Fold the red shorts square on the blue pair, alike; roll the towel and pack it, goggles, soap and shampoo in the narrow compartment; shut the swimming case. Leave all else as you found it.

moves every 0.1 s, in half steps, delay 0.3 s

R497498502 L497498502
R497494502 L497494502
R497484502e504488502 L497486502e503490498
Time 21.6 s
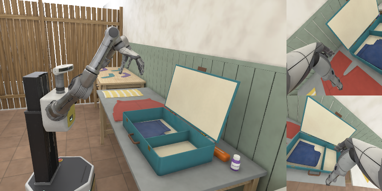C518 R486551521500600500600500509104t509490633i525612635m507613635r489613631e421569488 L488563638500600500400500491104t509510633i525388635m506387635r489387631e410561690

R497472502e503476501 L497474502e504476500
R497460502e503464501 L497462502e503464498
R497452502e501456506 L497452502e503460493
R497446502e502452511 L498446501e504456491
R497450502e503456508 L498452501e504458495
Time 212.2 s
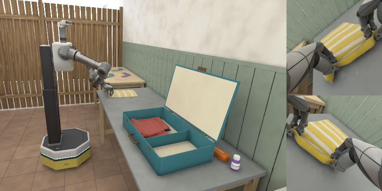C518 R411667763507600507590491543007t516538634i526560636m505562635r488559632e414577676 L396666803509600498403509476006t517459634i524438636m507436635r489439632e326598874

R484500493t500499500i500501500 L484500493t500501500i500496500r500499500
R481498493i501498500 L481502493r500502501
R480500494t501507499i500499500m500499500r500497500 L479502492
R481500493t501514497i499496499m500495499 L479500492t500499500i500501500m499502500e500502500
R481500493t502520494i499492498m499493498 L481500493i500502500
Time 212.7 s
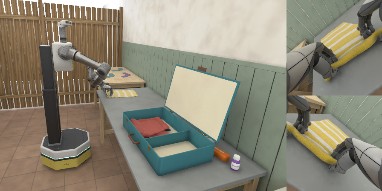C518 R408667762507600507590491543026t515530634i525573635m507573635r488571632e413578676 L393667802509600498403509476026t515470634i525427635m507427635r489428631e324599874

R481500493t501516495i499492498 L482500495i500502500m500503500
R481500493t500507498i500495499r500499500 L481500493i500502500
R481500493t499502500i500498500m500498500e498502501 L480500494m500503500
R482500495t499499500i500499500r500499500e500500504 L481500493i500502500
R485500495t499498501i500499500r500498500 L484502493
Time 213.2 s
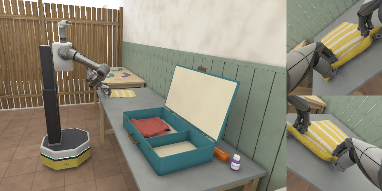C518 R403667760507600507590491543008t518544631i524569634m506569634r488568632e412580675 L388667801510600498403509476024t515469634i525429635m506429635r489429632e322601874

R488500496t499497501i500501500 L488502496m500502500
R491500496t499497501m500499500 L491500496
hold
Rt499498500 Li500500501
Ri500501500 Lm500501500
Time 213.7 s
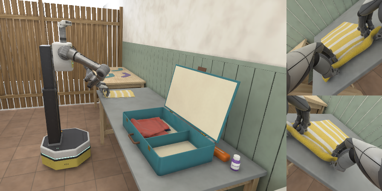C518 R399667759507600507590491543012t517540633i525570635m506568635r488565632e412581675 L385667799510600498403509476022t515469634i525431635m506430635r489430632e321602874

hold
Rt500503500i500498500 L497500499500500500500t500499500i500503500m500503500r500503500
R499496498502498499500t501518494i499490497m500494498 L498498501499502498500t501496501i500506500m500506500r500506500
R501494497503498498500t504532486i498482494m500490496 L498496501500502496500t501496500i500507499
R499494498505498497500t505537479i498479492m500488495 Lt501495500i500507499m500506499r500506500
R500494500504500495500t504535480i498480492m500488495r500499500 L500496500500500496500t501494500i500507500m500506500r500506500
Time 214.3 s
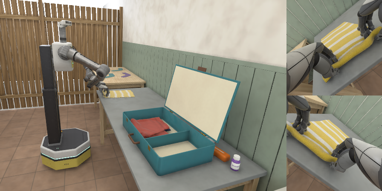C518 R399667759507599507589491544010t517542633i524568634m506568635r488565632e412581675 L385666799510599498403509476018t516468634i525433636m506433636r489433632e320602874

R500496500502500496500t504534480i498480492 L500494500501500494500i500505500m500506500r500506500
R498496501502500496500t504534480i497479492r500498500 Lt501494500i500506500m500506500r500506500
R499498498501500497500t504535480m499487495 L497498499501500497500t501496499i499508499m500508499r500506500
R499498498t504535479m499486495 L499498498i499508498m500508498r500506499
R500498500498500504500t505535479i497478491r500499500 L500498500499500503500i499507498m500509498r500505499
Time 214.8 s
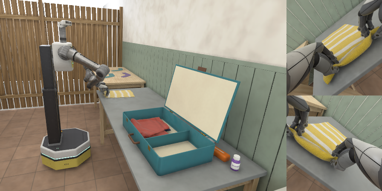C518 R400665759510599511589486544004t518546632i525566634m507567634r488564632e411581673 L385665799514599498404513477008t516464636i526441637m507439637r489443632e319602874

R501498502496500509500t505536479r500498500 L503498501497500511500t502483495i498508497m499506497
R504498502492502517500t505536479e514470510 L506498501496500519500t505465487i496515493m499509494e528476506
R506496501489504524500t505537478m499485494 L509496504494500525500t507451475i493524487m499514491
R508496502489508528500t505537478i497478490 L510496505492496529500t507450473i492526486m499515491
R508496502490510530500t505537478 L509496504490494530500t507452473i491525487
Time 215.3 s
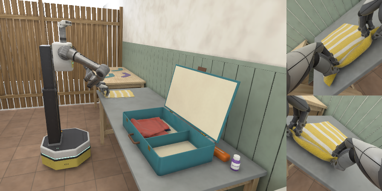C518 R400665759504600507590494544004t518545632i525565634m507566635r488562632e413578674 L385665799507600496403506477003t516464635i526446636m506443636r489448631e322600875

R507496500490508530500t505538478 L509496504489496528500t507452473i492526486
R507496500490510530500t505538478i498478491e514458515 L509498504488496529500t507453473m497516491e529466505
R508496502490510530500t505538478 L510498505488494529500t507453473i492527485m498517491e532466501
R508498502492510529500t505539477r500499500 L510498505489492528500t507453473e531468500
R507498500492510529500t505539477 L509498504489494528500t507453473
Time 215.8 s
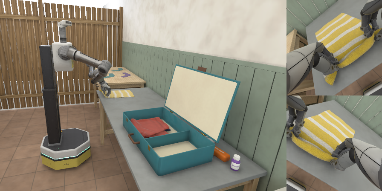C518 R401665759476597499591522536004t518544633i524565634m507565635r488561632e416569676 L387665800480597486406477474001t517461635i526445636m508443636r489449631e329592876

R507498500490510530500t505540477i496479491 L509498504490494530500t507453473
R507500500490508530500t505540477 L510498505490496530500t507453474
R508500502490508530500t505540477 L510500505490496530500t507453473
R508500502491508531500t505540476i500478490 L511500503490496530500t507453473m502514492
R509500499491508531500t506540476 L511500503490496530500t507453473
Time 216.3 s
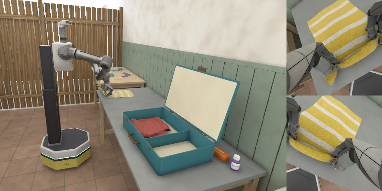C518 R402665759450586495583550525004t517544633i521564634m507564634r488560632e419560681 L389665801456586475418450473000t517461635i526445636m504445636r489449631e337585875

R509500499492508529500t506540477m499487495 L509500504490496530500t507453473
R506502499492508529500t506540476e503496531 L510500505489496528500t507453473
R507502500493506530500t506540476 L509502504489496528500t507453473
R506502499493506530500t506541476i503479491 L508500502490498525500t507453473
R501502497t506541476 L506498501495498515500t507454473i492528485
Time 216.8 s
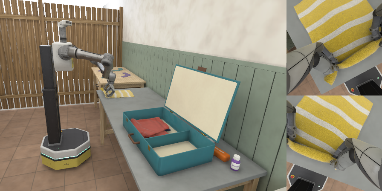C518 R404664760427568494567573515004t517543633i519563634m505562634r488560632e420556688 L392665802435567465437426476000t517460635i526445636m504445636r489449631e345582871

R496502498499502506500t506541476 Lt507454473
Rt506541476r500499500 Lt507454473
R495502496498500501500t506541476m500488495 Lt507454474
Rt506541476 Lt507454474
Rt506541476 Lt507454473
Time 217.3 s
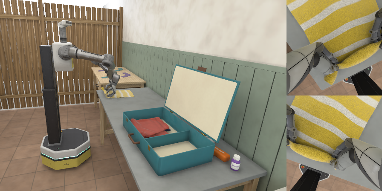C518 R405664760419558495557581512003t517543633i523563634m505562634r488560632e420558690 L393664802428557461446418479000t517460635i526445636m504445636r489449631e348582868

R498502497500500500500t505540477 Lt506455475i492527486
R503502498502498492500t503529486i499485495m501493497r500502500 L504496500504502491500t504467484i495517491m502507495r500495501
R507500500504496481500t500507496i501496499m501500499r500506500 L510496501507504481500t501489495i499498499m502496498r500488501
R507498500505496473500t499493501i502504501m501505501r500508500 L508496502510506475500t499505500i499489500m502489500r500491499
R503498501507496470500t498491501i502504501m501505501 L503496501511506472500t499508500i499489499m501490500r500489500e488492515
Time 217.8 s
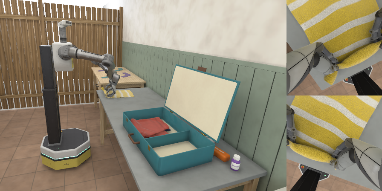C518 R406664760421561494560579513004t517543634i523563634m506562634r488560632e420557690 L394664802431562463442421478000t517459634i527444636m505444636r489446631e348582868

R497498499508494467500t499492501i501504501m500505501 L497496499511506469500t498510501i498492499m501491501r500493500
R494496499506494472500t499494500e500494493 L498496497509504473500t499505500m501492500
R496498500504498483500t500499500i500501500m500503501 L498498497505502485500t500501500i499500500m500495500
Rt500501500i500499500 Lt500499500
Rm500499500 Lt501494499m500501500r500503500
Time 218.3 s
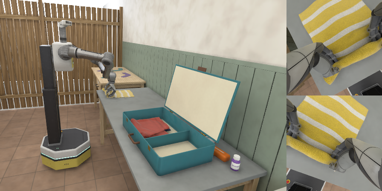C518 R408664761439579494577561519019t516533634i525568636m506567635r488568632e420553687 L396664803446579472425439475020t516467634i524431635m507432635r489433631e344581872

Lt501487497i500505499m500504500
Rt500501500 Lt502481494i499508497m500505499
R499496498503498493500t500497500i500504500m500504500r500504500 L500498500503502493500t501488496i500506498m500503499
R504494500505496482500t499494500i500507500m500508500r500507500 L506494501505504482500t499502500i500498500m500498500r500496500
R506494501506496475500t499494500i500507500r500507500 L504494500507504477500t497514502i501492501m500493501r500491500
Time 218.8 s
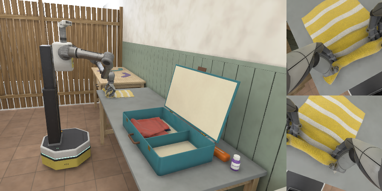C518 R408664761441581495579559519017t516533634i525567636m506567635r488568632e420554687 L396664803447580472423441475005t518456632i524436634m507434634r489435631e343581873

R500498500507494474500 L499498498507506474500t497517502i500490501m500492501r500490500
R496500500507494474500m500501500 L496498498507506474500t497514502
R494500499507494477500t500499500 L496498498507506477500
R496498498505496482500 L494500499505504482500
L496498498
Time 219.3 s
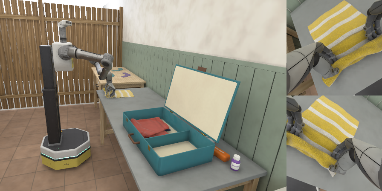C518 R409664761460591497588540526031t515527634i525574636m506575635r488575632e419558682 L398664803464591480412460475029t515471634i524426635m507426635r489425631e339584875

hold
Lt500499500
hold
Lt500501500i500499500m500499500r500499500
R497494502500494500500t499496500i500504500m500503500r500504500 L495496503500494500500t499504500i500495500m500495500r500496500e503494501
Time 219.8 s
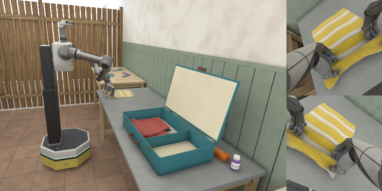C518 R410664761467594498590532529032t515527634i525575636m506575635r488575632e419560681 L397664803471594483409467476032t515474634i524426635m507425635r489425631e337586875

R496490505501486497500t499493500i500507500m500507500r500507500 L490492504498488501500t499507500i500493500m500493500r500493500
R492492503501488494500t499491500i500509500m500509500r500509500 L488492500500490500500m500494500
R486498497501494494500e501498502 L485496495501496497500
R484502493504496491500e498510497 L483500492505502490500
R482504495504496483500 L481504493508504483500
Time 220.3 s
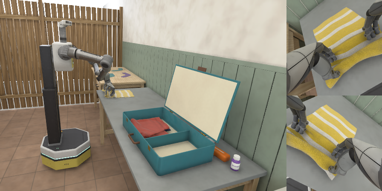C518 R409663762469595497589530535045t514521634i525581636m506582635r488582632e419560681 L396663804472594481410467471044t514479634i524419635m507419635r488418631e336585876

R484506493506494480500 L484506493510506478500
R488508496507494477500 L488510496511508476500
R492510498507494477500 L491510494511508476500
R494512499508494479500 L494510494510506478500
R496510498507496484500 L496510498505504482500
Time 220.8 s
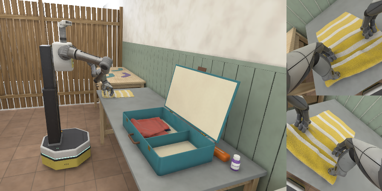C518 R406665761486599500590512541051t513517634i525584636m506585635r488585632e417566679 L393665802489599490405486473046t514480634i524418635m507418635r488418631e331591876

R496508498504498491500 L497508499503502489500
R499506498501500494500 L498508501
R500504500 L498508501502500499500
Lt500501500e504498500
hold
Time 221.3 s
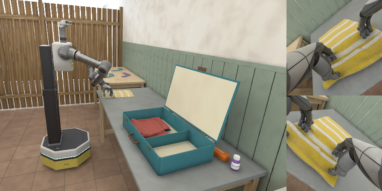C518 R406667761497600503590501543051t513517634i525584636m506585635r488585632e415573677 L393666802500600494403498475046t514480634i524418635m507418635r488418631e327596875

R499504498
Rt500500499
hold
R500500500t501504500i500497500m500498500r500497500 L498504501t500499500i500502500m500502500r500502500
R503490501499500506500t501508501i500494500m500494500r500494500e508480505 L499494503498498504500t501496500i500504500m500505500r500505500
R503480501498502508500t502510501m500491500 L499484503497498507500i500504500r500505500
R493476497496502509500t501504500i500494500m500495500r500494500 L492480498497498507500t501496500i500504500m500505500r500505500
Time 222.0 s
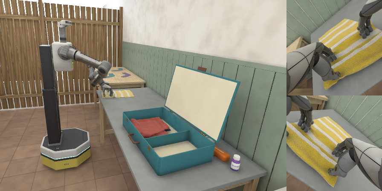C518 R406667761497600503590501543051t513517633i525584636m506584635r488585632e415573677 L393666802499600495403498476046t514480634i524418635m507418635r488418631e328595875

R478480490496502509500t501504500i500495500m500495500r500495500 L482480495497498507500t500497500i500504500m500504500
R465488486t501510498i499493499m500498499r500493500 L476486492497498507500t500497500r500502500
R463494486499502506500t502526493i498486496m500493498r500494500e497504499 L474494488497498507500t499500500i501500500m499500500r500502500
R464500487498502508500t500499500i499500500m500499500r500500499e499500503 L475500490497498507500t501483496i500509498m500505499r500506500
R468506490498502508500i501505501m500501501 L478504490498498508500t500500501i500501500m500500501r500501500
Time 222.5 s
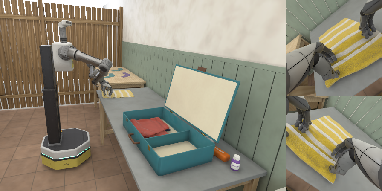C518 R402662759490599501590509542030t515528634i525574635m506575635r488575632e416568677 L390662801493599492404491474033t514475634i524425635m507426635r489425631e328593876

R476510492497502507500i501507502r500503500 L481510493497498507500t500497500i500502500m500501500r500498500
R484512493498500504500 L488514496498500504500t499507501i500496501m500498500r500497500
R491512496 L494514499499500503500
R496510498 L496510498
R496506498 L493504497502500499500e503500498
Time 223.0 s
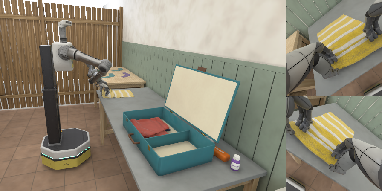C518 R395664757484599500591515540030t515528634i525574635m506574635r488575631e416570677 L385664799488599489405485473026t515470634i525428635m506427635r489426631e327594876

R492504498501500497500 L488502496502502496500t500500501m500499501e500502500
R485504495502500496500 L481504493502502496500i500499501e493508500
R481502493502498496500 L473502491501500494500e487512499
R478504490501498494500r500499500 L466504488501502494500i500499500
R474504488502498492500 L464506487503502493500
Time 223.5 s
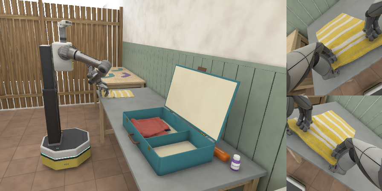C518 R394666757485599500590513540030t515527634i525574635m506574635r488575631e415573676 L383666799489599490405487473031t515473634i525426635m507426635r489425631e326596876

R472504489502498492500e493522500 L463504486503502493500
R472504489504498491500r501500500e493522504 L461506487504502491500
R475506490505498485500m500500501 L464506487506504487500i500501500
R478508490507496481500 L468508490507504481500
R481508493511496479500 L474508493507502477500i500502500
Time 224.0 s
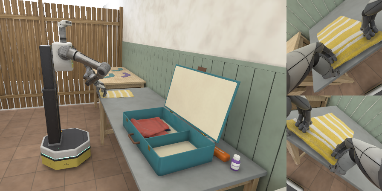C518 R388666754492600502590506542031t515527634i525574635m506574635r488574631e413578676 L375666796496600493404494474032t515473634i525424636m507426635r489425631e321601875

R484508493511498476500 L481510493506502475500e474522493
R488510496513498475500r499500500 L487510494506502475500e479518492
R493510497512498478500e474544488 L492510498506502475500i500502499e479516492
R496508498512498481500e470544479 L493510497505502478500e482514495
R496508498509498485500e476534484 L494508499503502482500i500502499
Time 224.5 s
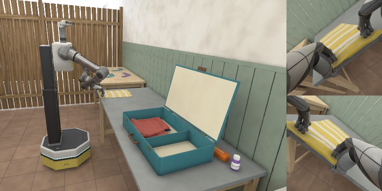C518 R385667753512599511588484544031t515527634i525575636m506575636r489575631e408589676 L370667794516599499404515477032t515473635i525425636m507425635r489425631e314608872

R496506498504500491500m501501500 L494506499501502490500i500502500
R497504499501500497500 L497504499
Ri501499499 Lm500501500
Ri501499500
Rt500501500i500497500m500499500r500498500 Lt501497500i500502500m500502500r500502500
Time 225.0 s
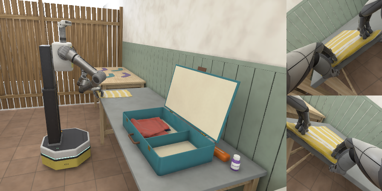C518 R384668753526595518584469544031t515527634i525575636m507574635r488575631e403596673 L369668794532595502407531479031t515473635i525426635m506425635r489425631e311610871

R497502499502500499500t501504500i499496500m499496500r500495500e496504493 L497502499500500500500t501494500i500505500m500505500r500505500
R497500499500500500500i499495500r500495500e490508485 L497500499t501494500r500505500
R497498499495500508500t501504500i500495500m500496500r500495500e492504479 L499498498498500508500t501495500i500506500m500505500r500506500
R500496500492500517500t500503500i500495500m500495500r500494500 L500498500496498519500t501495500i500506500m500505500r500506500
R506496501489502524500t500503500i500494499r500494500 L506496501495498527500t501495500i500506500m500505500r500506500
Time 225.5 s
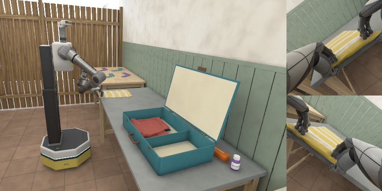C518 R384668753525595518585469544025t515531634i525571636m506572635r488571632e402597671 L370668794531595501407531479023t516467635i525429636m506428635r489429632e311610871

R509496504486504527500t500503500i500493499m500496500r500494500 L508496505493498530500t501495500i500507499m500506500r500506500
R511496503484504531500t500503500m500496500r500494499 L510498505492496533500t501495500i500508499m500506500r500506500e534472512
R511496503484502534500t500503500i500495500m500496500r500494499 L509498504492496536500t501495500i500507500m500505500r500506499
R508498502487504532500t500503500i500496500r500494500e526454507 L508500505491496534500t501494500i499506500m500505500r500506499
R508498502489506531500t501504500i500496500m500497501r500495500 L507500503489494531500t501493499i499507499m500505500r500506500
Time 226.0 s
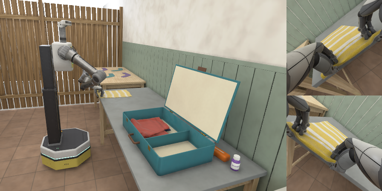C518 R386667754506600508590491544015t516535634i525565635m507566635r489564632e406590669 L371667794510599497403509476010t516462635i525436636m507434635r489437632e316605873

R504500500492506524500t501505500i500495500m500497501r500495500 L502500503490494525500t500497499i500508499m500505500r500505500
R503500501492506521500t501505500i500495500m500497501r500494500 L501502502492494521500i500508499m500506500r500505500
R504498500493508526500t501504500i500495500m500496501r500494500 L504500502490492525500i499508498m500506500r500505500
R508498502491508531500t501505500i500495500m500496501 L508498505487492532500i499504499m500506500e527468509
R511496503489508535500t501507500i500494499m500495500 L509498506486492535500i499502499m500506499e531464509
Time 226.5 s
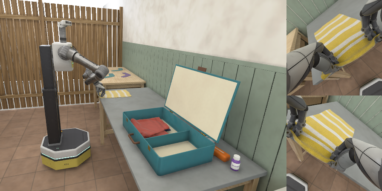C518 R387666754478598498590521538004t517539635i525558636m506560635r488554632e411581670 L372666794482598487406479472004t516463636i526444636m507441636r489446632e322599875

R511496503488510534500t501503499m500494500 L511498507487492532500t501492498i499502499m500502499e531466504
R512496504488508534500m500494500 L511496507487492532500t503473491i497511495m499506496
R512496504490506532500t503525491i496488495m499494496e518456524 L510494505487492532500t506457481i495519491m499510494
R512496504490506532500t506542482i494480491m499491494 L513496506487492532500t508448471i493524486m498514492
R514496503490506532500t508552471i492474486m499488491 L513498506487494532500t508448471
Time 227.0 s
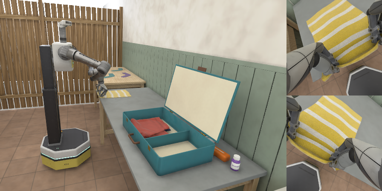C518 R389665755448585492581552528001t516536636i526554636m507553636r489551632e415570673 L374665796455585472420448470002t516464636i525448635m507444635r489449632e329591877

R517496504490506532500t507550472m499487492 L513498506489494531500t508449472
R515498502490506530500t507550472 L515498505488494529500t507450472
R514500503490506530500t507550472 L513498506486494530500t507450472i492526486
R512500504492506529500t507549472 L513498506486496527500t507450472
R507498503495504518500t507549472 L507498503493498516500t507450472
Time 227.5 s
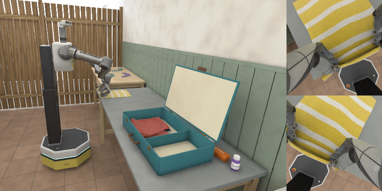C518 R392664755425565489563576518000t517540636i526554636m504554635r489551632e418563680 L377664797435564459441424473000t516462636i526447635m509445635r489449632e336586875

Rt507549472 Lt508449472
Rt507549472 Lt508449472m496514493
Rt507549472 Lt508449472
R497498499t507549472 Lt508449471
Rt507549472 Lt508449472m499515492
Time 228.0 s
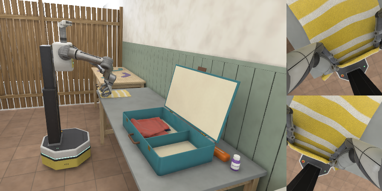C518 R393664756418556489554583514000t517540636i526554636m505554635r489551632e419563683 L378664797430556456449417476000t516462636i526447635m507444635r489449632e339586873

Rt507549472 Lt508449472m499515492
Rt507549472 L497500499t508449472
Rt507549472 L497500499t508449471
Rt507549472 Lt508449471
Rt507549472 Lt508449471
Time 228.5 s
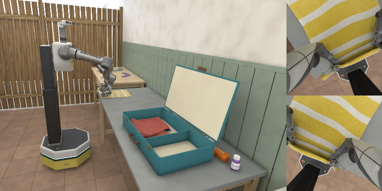C518 R393664756418556489554583514000t517540636i526554636m505554635r489551632e419563683 L378664797430556456449417476000t516462636i525447635m506445636r489449632e339586873

Rt507549472 Lt508449471
R502500499501500502500t507549472 L502498499498500501500t508449471
R506500501500500504500t507549472 L506498501t508449471
R512500504t507549472 L512500504498498504500t508449471
R516500507499500503500t507549472 L516500507498498504500t508449471
R518500505498502504500t507549472 L519500507498500504500t508449471
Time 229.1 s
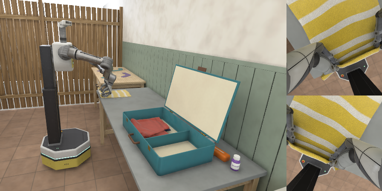C518 R394664757417554489553584514000t517540636i526554636m505554635r489551632e419564684 L379664798429555455450416477000t516462636i525447635m507445636r489449632e340586873

R516502507499502506500t507549472e500504519 L518502505498500504500t508449471
R513502506t507549472 L514502503t508449471
R509500504t507549472 L509500504t508449471
R506498501t507549472 L505500504t508449471
Rt507549472 Lt508449471
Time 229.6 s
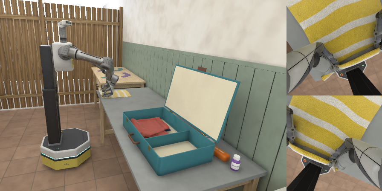C518 R399664758415551489550586513000t517540636i526554636m505554635r489551632e419564687 L384664799428551454453414478000t516462636i525447635m507445636r489449632e342586871

Rt507549472 Lt508449471
R499500498t507549472 Lt508449471
Rt507549472 Lt508449471
Rt507549472 Lt508449471
Rt507549472 Lt508449471
Rt507549472 Lt508449471
R499498498501498494500t507549472 L499498498502502496500t508449471
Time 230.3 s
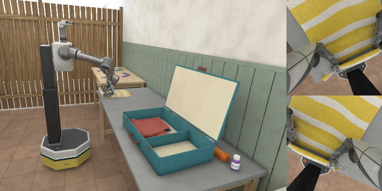C518 R400664758415552489550586513000t517540636i526554636m505554635r489551632e419565687 L385665800428552454453415478000t516462636i525447635m507445636r489449632e342586871

R497494499503496482500t507549472 L499496498509504485500t508449471
R497494499506496472500t507549472 L499494498513504475500t508449471
R497494499509494469500t507549472 L496494498512504471500t508449471
R497496499509494469500t507549472 L496496498512506471500t508449471
R498496501510496470500t507549472 L501496497512506471500t508449472
R498496501508496476500t507549472 L501496497510504475500t508450471e493498507
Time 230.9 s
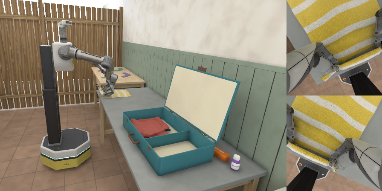C518 R400664758426566488564575518000t517540635i526555636m505554635r489551632e419561684 L385665800436566461439425473000t516462636i525447636m507445636r489449632e340585873

Rt507549472 Lt508450472
R497500499t507549472 Lt507450472
Rt507549472 Lt507450472
Rt507549472 Lt507450472
R499498498502500499500t507549472 Lt507450472i491527485
